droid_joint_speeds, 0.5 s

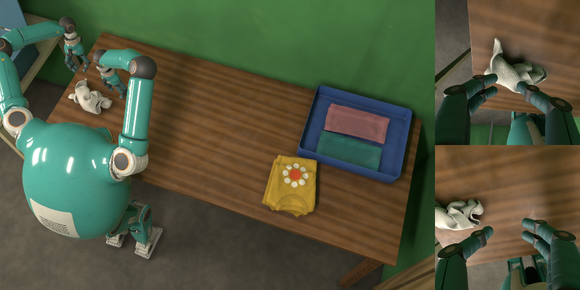R joints 143 30 -113 99 -50 58 -4, 401 45 207, 0 0 -100, -18 -98 0, 45, tips 0 -32 145, 12 31 147, -12 31 147. L joints 111 69 -103 84 -60 84 -52, 488 295 159, -26 -6 -96, 14 -99 2, 30, tips 0 24 144, 12 -24 146, -12 -23 146. Torso joints 453. Base. Camera -439 -794 1775, 42 18 -89, 34 -94 -3

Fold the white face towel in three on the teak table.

[0.00, 0.00, 0.00, 0.00, 0.00, 0.00, 0.00, 0.64, 0.000, 0.000, 0.000, 0.000, 0.000, 0.000, 0.000, 0.000, 0.000, -0.42, -0.63, 0.00, -1.29, 0.24, 0.48, -0.47, 0.71, 0.000, 0.027, 0.007, 0.000, -0.018, 0.005, 0.000, -0.020, 0.005, 0.000, 0.000, 0.000, 0.000]
